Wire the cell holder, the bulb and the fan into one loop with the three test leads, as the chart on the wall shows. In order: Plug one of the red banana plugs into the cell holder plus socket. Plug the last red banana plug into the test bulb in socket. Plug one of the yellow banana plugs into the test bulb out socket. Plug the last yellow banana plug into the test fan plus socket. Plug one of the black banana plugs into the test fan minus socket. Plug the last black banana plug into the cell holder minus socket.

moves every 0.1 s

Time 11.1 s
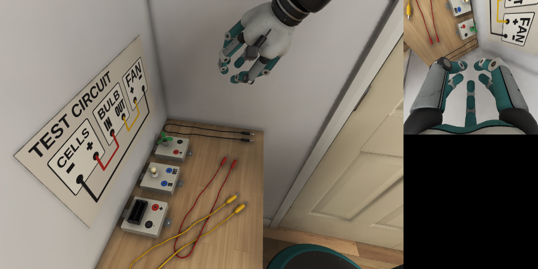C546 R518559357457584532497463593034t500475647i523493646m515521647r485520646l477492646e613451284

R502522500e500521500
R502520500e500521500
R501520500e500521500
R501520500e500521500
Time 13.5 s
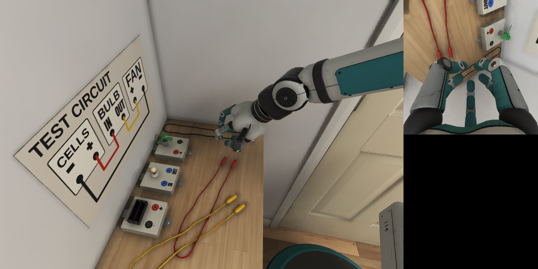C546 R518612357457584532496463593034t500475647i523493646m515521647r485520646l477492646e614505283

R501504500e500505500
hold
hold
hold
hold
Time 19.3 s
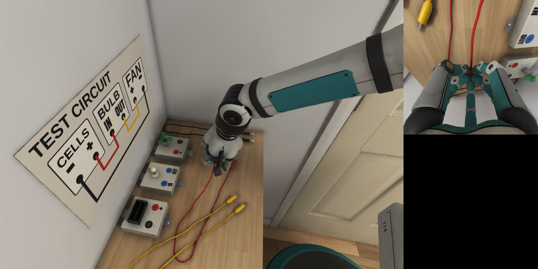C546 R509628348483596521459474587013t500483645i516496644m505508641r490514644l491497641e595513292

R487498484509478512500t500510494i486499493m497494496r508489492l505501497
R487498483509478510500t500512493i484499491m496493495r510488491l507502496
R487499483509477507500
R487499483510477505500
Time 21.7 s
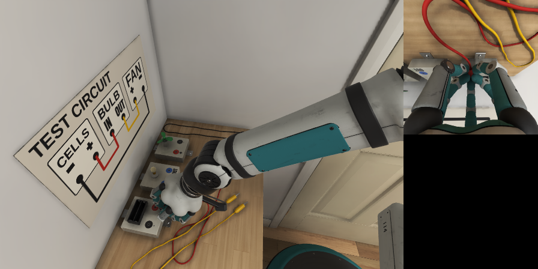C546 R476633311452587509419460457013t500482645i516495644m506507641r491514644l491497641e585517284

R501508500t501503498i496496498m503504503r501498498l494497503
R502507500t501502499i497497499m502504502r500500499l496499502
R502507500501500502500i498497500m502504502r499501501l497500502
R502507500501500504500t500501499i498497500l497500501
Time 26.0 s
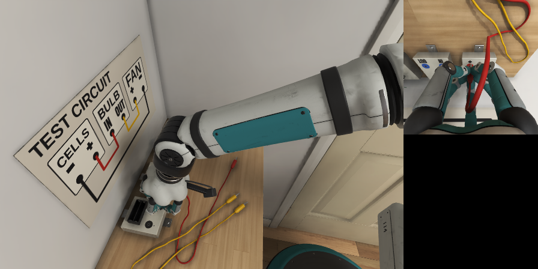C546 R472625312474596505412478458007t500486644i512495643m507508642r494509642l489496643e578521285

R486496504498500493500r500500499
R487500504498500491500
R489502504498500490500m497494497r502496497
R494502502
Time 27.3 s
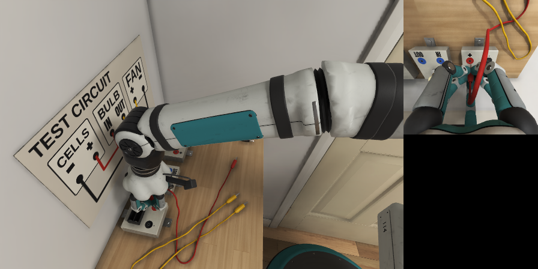C546 R466625313488599502410490459007t500486644i512495643m507508643r494509642l489496643e567530288

hold
hold
R504502500503500504500
R507505500506500507500t500503499
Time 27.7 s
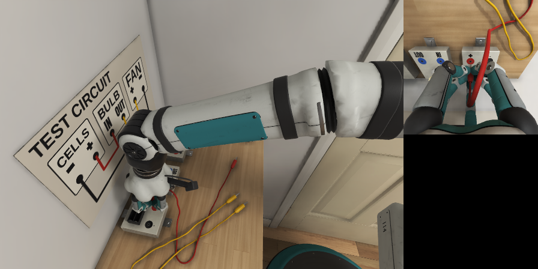C546 R466626313485599505410488458007t500486644i512495643m508508643r494508642l489495643e568529288

R506505499505500506500i495502498
R503505500
R499504501
R498503501
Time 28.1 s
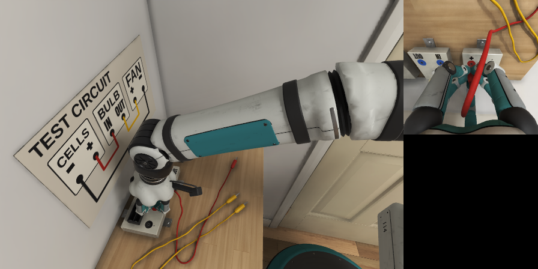C546 R467628313481598508410486458007t500486645i512495644m508508643r494508642l489495643e570527286

R498503501
R499503501t501503498
R501502501t501503498
R503503500t501503498
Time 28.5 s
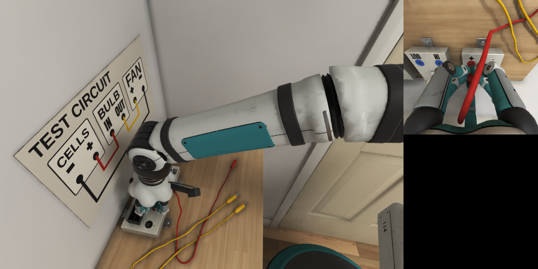C546 R466630313481598508410486458007t500486644i512495644m508508643r494508642l489495643e569528287

R503504500t501504498i494503496m496494496r503496497l508501495
R501503500t501503499i495502497m496495497r502497498l507501496
hold
Rt501504498i493503497m496494496r503496497l509502495
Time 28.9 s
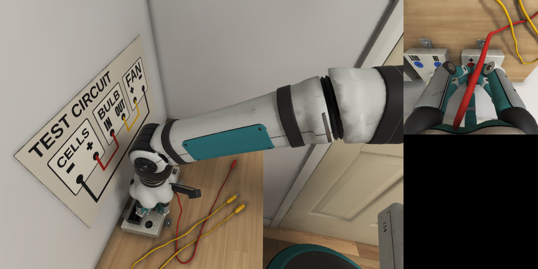C546 R466631313481598508410486458007t500486645i512495644m507508643r494508642l489495643e569528287

R502501500t501506496i492503495m495492494r504494495l511502493
Rt501507496i490504494m494491493r505493494l512503492
Rt501507496
Rt501506496
Rt501509494i487505491m492488490r507491492l516504489
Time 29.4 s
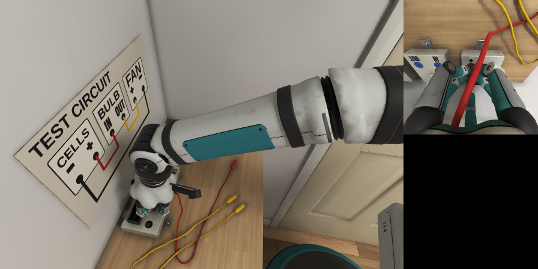C546 R466631313481598508410486458006t500487644i512495643m507508642r494508641l490496642e569528287

R501502500t501518488i476508481m485480480r513482483l525507479
R501505500t501520487i473509478m484477477r515480480l528508476
R501508500t501519487l528508476
R501510500t501519487
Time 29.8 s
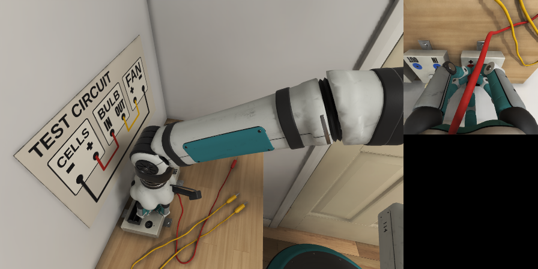C546 R466632313481598508410486458004t500488643i511496643m507507641r495507640l490496641e569528287

R501511501t501519487l527507477
R502512500t501519487
R502512500
R502512500t500520485i472510476m483479478l526509478
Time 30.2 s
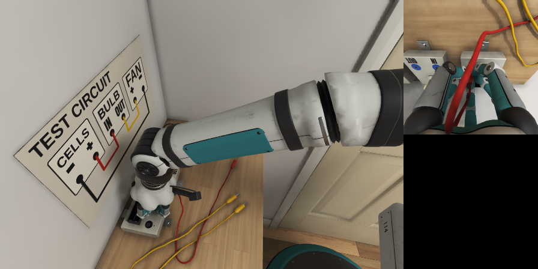C546 R466633313480598508410486458004t500488643i511496642m507507641r495507640l490497641e568529287

hold
hold
hold
hold
R502512500
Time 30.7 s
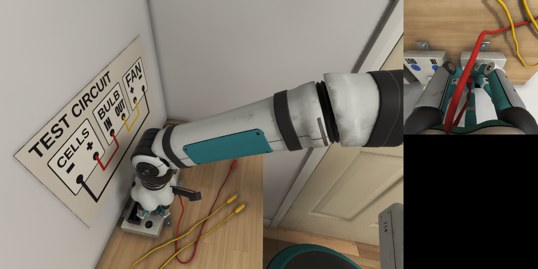C546 R466634313480598508410486458004t500488642i511497642m506508641r494507640l490497641e568529287

R502514500
hold
R502510500
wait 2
R502503500
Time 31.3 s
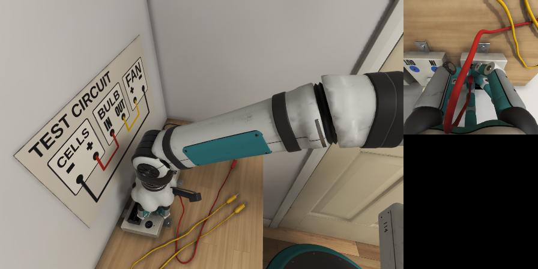C546 R466635313481598508410486458004t500488642i511497642m506508641r494508640l490497641e568529287

R502497500
R502496500
hold
Rt500517488i475508480m485480481r513482483l524507481
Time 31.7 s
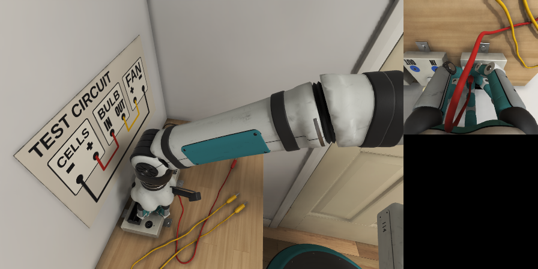C546 R466634313481598508410486458004t500488642i511497642m506508642r495508641l490497641e568529287

Rt500518487i474508478m485478479r514481481l525507479
Rt500519486i472509477m484477478r515479480l526508478
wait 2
Rt500510494i485505490m491487490r508489491l515504490
R501498500t500501500i499500500m500499500r501500500l501500500
Rt500499500i500500499m500500499r500500499l499500500
Ri500500499m500500499r500500499
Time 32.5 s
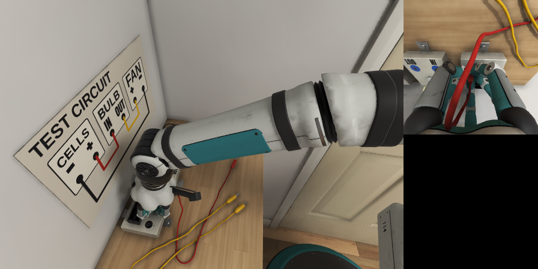C546 R466634313481598508410486458008t500486644i513496643m507510643r493509642l488497643e568529287

hold
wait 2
R502495500t500499499i501500499m500500499r500500499l500500499
R503490500t500500499i500500499l501500499
R503484500499500501500t500498499i502500499m501501499r499501499l499500499
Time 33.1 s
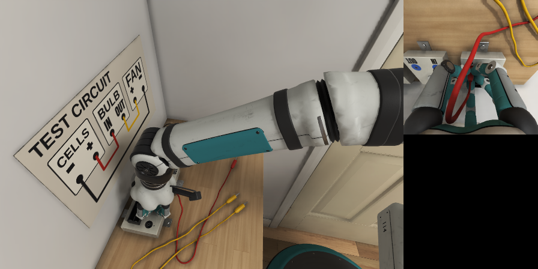C546 R466632313481598508410486458010t500485643i513496642m508510642r493510641l487496642e569528287

R503480500498500501500t500499500i501500500r500500499l500500499
R504475500497500501500t500496501i504499501m503504501r498503501l496499500
R504472500497500501500t500494503i506498503m504506503r496506504l493498503
R503471500t500493503i507497504m505507504r495507505l492497504
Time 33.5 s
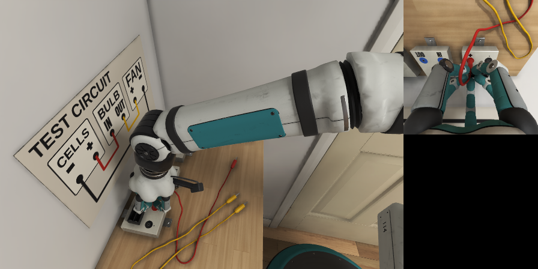C546 R467623313479598504411483459017t500482643i516495643m510513642r491512642l484495642e573525287

R505471503500501501500t500494503i506498503m504506504r495507504l493497504
R517474511500506504500i504498502
R531478520500512508500t500498501i503499501m502503501r498503501l497499501
R536487523500517512500
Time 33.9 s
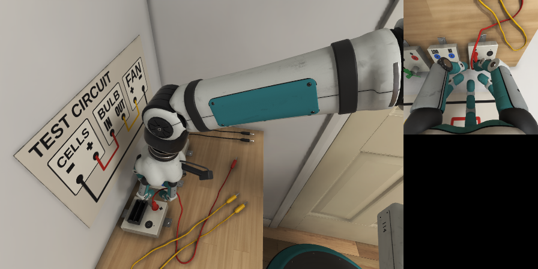C546 R474612317474596506409477467031t500476646i522493646m514519646r486519646l478493646e583518286

R533496521500521515500r499501501
R530501518499523517500t500499500
R528502517498523518500
R528502517497523517500
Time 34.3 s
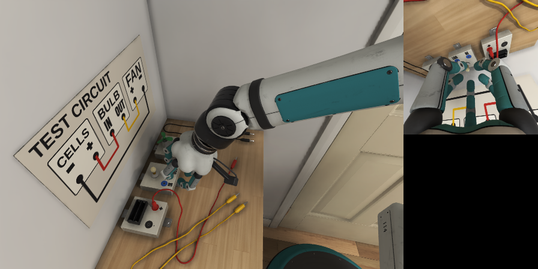C546 R486611326455588516411455497033t500475646i523492646m515520646r485520647l477492646e599510284

R527503517495524515500
R527504517492525511500
R526505518490525508500
R527505518488525506500
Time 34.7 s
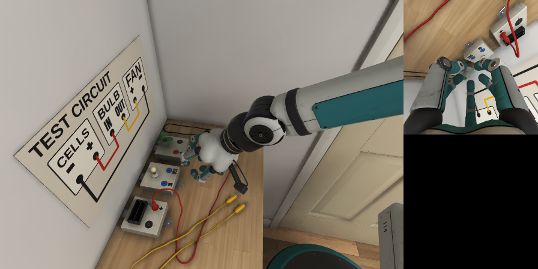C546 R497613334447581525426442533033t500475646i523492646m515520646r485520647l477492646e607507282

R526505517487525505500
R525505517487525500500
R524505517486524495500
R522506516486523491500
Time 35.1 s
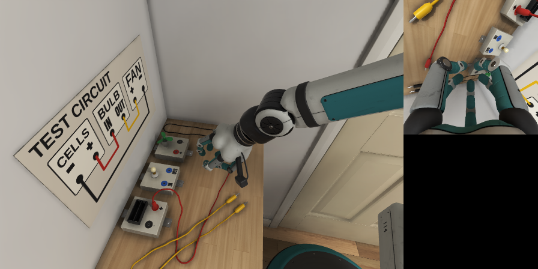C546 R507616341456586526445452568034t500475646i523492646m515520646r485520647l477492646e609507283

R521506516486523488500
R520507516486522485500
R521508516487521484500
R522512517488521484500
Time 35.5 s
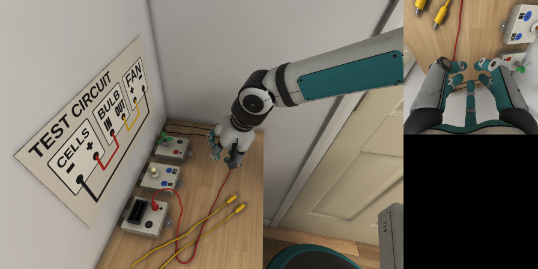C546 R516620348483597518464477591034t500475646i523492646m515520646r485520647l477492646e602510289

R523515518490521485500
R520523515493516489500
R516530510496510493500
R510528505498505496500
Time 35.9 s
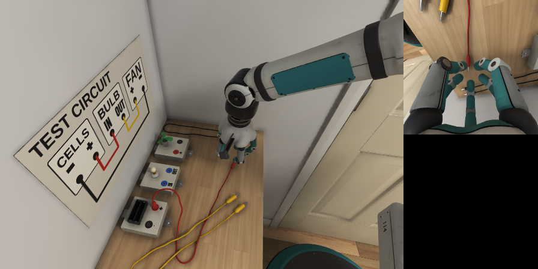C546 R525629354503600509485492598034t500475646i523492646m515520646r485520647l477492646e594515297

R504520502
R501510500
hold
hold
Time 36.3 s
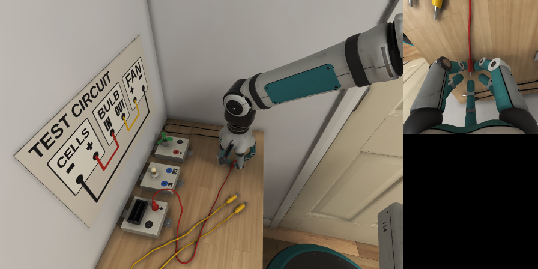C546 R525635354504600508486493599034t500475646i523492646m515520646r485520647l477492646e592517299

R501499500
R501500500
R501507499500499500500
R501513498
R501514499
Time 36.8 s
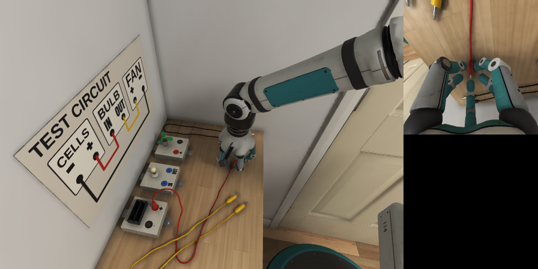C546 R526638354504600508485493599034t500475646i523492646m515520646r485520647l477492646e590517300

R501510500
R501507500
R501505500
hold
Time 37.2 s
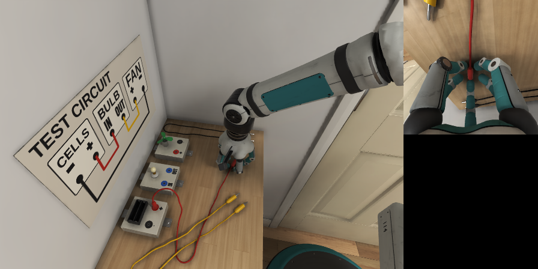C546 R526641354504600509485492599033t500475646i523492646m515520646r485519646l477492646e589518301

R501503499
hold
Rt500503499i496502498m497496498r503497499l504501498
Rt500507497i491503496m495493496r505493496l509503496
Rt500507497i490503496m494492496r506492496l510503496
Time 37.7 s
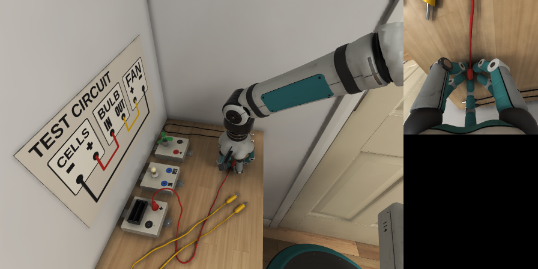C546 R526642354504600509485492599025t500479645i518494644m512516644r487517644l482494644e589518301

Rt500505498i493502497r506493496
Rr504496499
R502502499501500500500t500504499i495501498
R502503500504500498500i494501498m499499500
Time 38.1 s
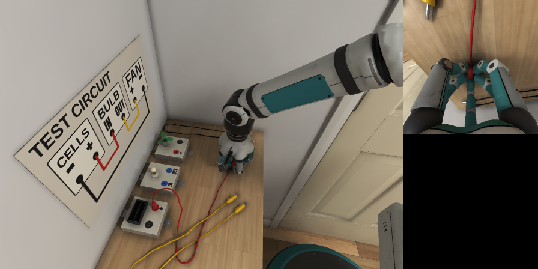C546 R526642354505599510485490598019t500480645i518495644m509512642r489515643l487496642e589518300

R501503500505499497500m499499500l501500500
R501503500t500505498i493500498r502497499
R501503500501500500500i494498498m499499500
Rr503497499
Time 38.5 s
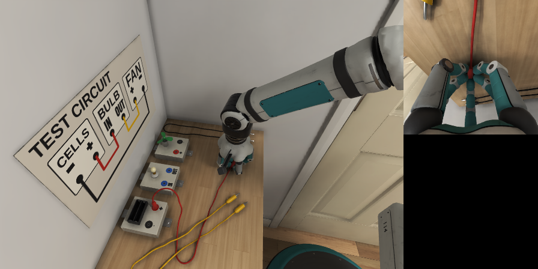C546 R525642354507599514484487598017t500481645i516497644m508511642r489514644l487496642e588518299

hold
hold
R502501500t500508496i488499494m497495497r506493496l506502497
R502498500t500511494i484500491m495492494r509489493l510503494
R501488500m495492494r509489492l509503494
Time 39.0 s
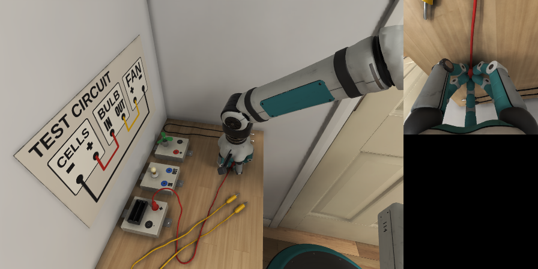C546 R526641354507599514484487598013t500481645i516497644m506508640r491513643l490496641e589518299

R499478498500498501500t500512494i483500491r508490493l508503495
R492476493501491504500i484499492m497495497r506491494l506502497
R486480487502482507500
R483487484504477509500
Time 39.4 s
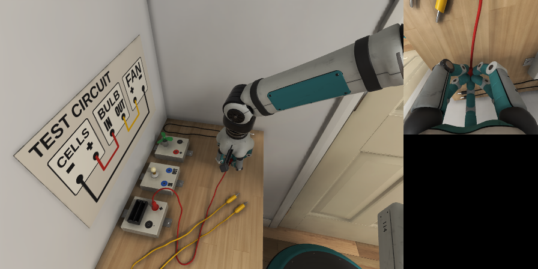C546 R522633351499599516472484595012t500482645i515498644m505507640r491512644l491497640e593515295

R484493485505476511500i484497491r507491493
R485496487506476511500
R486497487507476510500
R486497488508476509500
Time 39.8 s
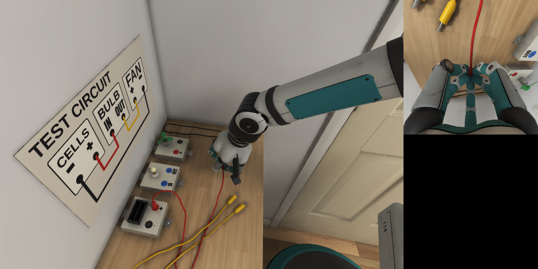C546 R514631345478595521444470577012t500482645i515498643m505507640r491512644l491497640e599511290

R486497489508476507500
R486497489508475504500t500512493i484496491m498494496
R484497489508474502500
R484496489508475500500
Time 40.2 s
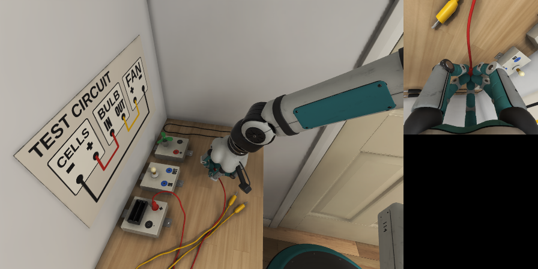C546 R507630340464591521423458548011t500482645i515498643m505507640r491512644l491497640e600510288

R484496490509475500500i483495491r507491494
R484496490509475500500
R483497489508474499500
R482497489508474499500
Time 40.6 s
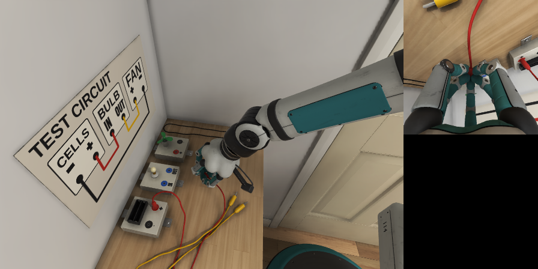C546 R499629335458589518411455511011t500482645i515497643m505507640r491512644l492497640e598511288

R481497490508475499500t501513492i483494491m498495497
R479497490508475499500
R476499491508475499500
R474503494507478499500
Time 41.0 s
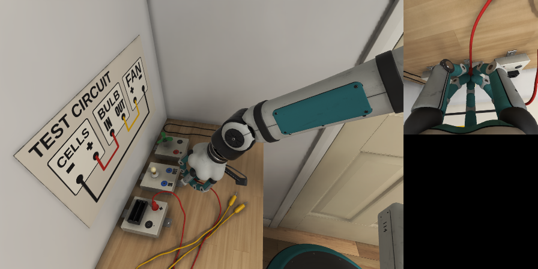C546 R490628331454588512414458472011t500482645i515497643m505507640r491512644l492497640e593513289

R474506498506483500500
R479508500504491500500t501512493i482493491m498496498r507492494l506502496
R485507502
R493504502
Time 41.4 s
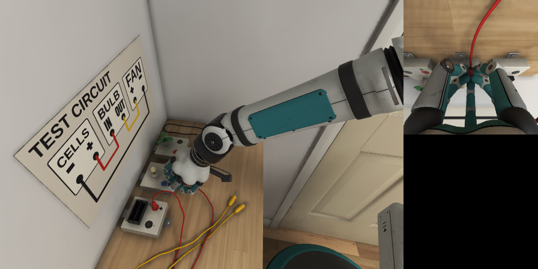C546 R480632330453588510419461457011t500482645i515497644m505507640r492512644l492497640e586517291

hold
hold
hold
R501503500t501511494i485493492m500498499r505494495l503501498
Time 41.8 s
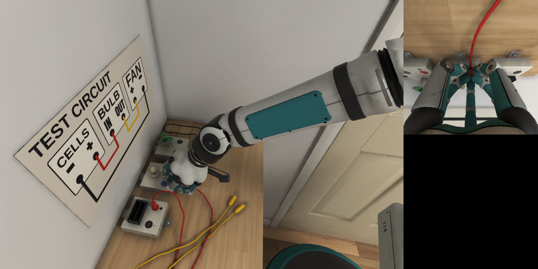C546 R479632330453588510419461457011t500482645i515497644m505507640r492512644l492497640e585518291

R501507500t501508496i489494495m502501501r502497497l500499500
R501509501t501506497i492494497m504503503r500499499l497498502
R502508501t501505497i494495498m505504503r499501500l495497503
R502507500500499502500t501504498i496495498m502504502l496499502
